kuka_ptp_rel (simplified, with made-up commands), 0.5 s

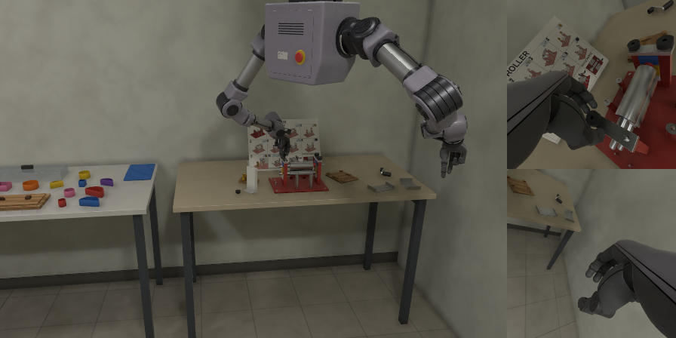R joints -45 62 126 27 -33 25, 321 -385 312, 0 0 -100, 94 34 0, 36, tips 15 21 125, 23 72 126, 5 72 125, -11 40 66, -27 38 59. L joints -30 26 97 -3 -37 48, 301 456 164, 0 -2 -100, -90 -44 1, 35, tips 15 -22 124, 23 -72 125, 5 -72 125, -11 -40 66, -27 -38 59. Torso joints 762. Base. Camera -1059 -1082 822, 57 75 -34, 80 -60 0

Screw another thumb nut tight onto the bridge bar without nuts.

R: PTP_REL {A1 0.03, A2 -0.08, A3 0.02, A4 0.04, A5 -0.06, A6 -0.10}
L: PTP_REL {A1 15.54, A2 -12.11, A3 -7.97, A4 -16.62, A5 -40.04, A6 47.07}
L: GRIP(36.0)
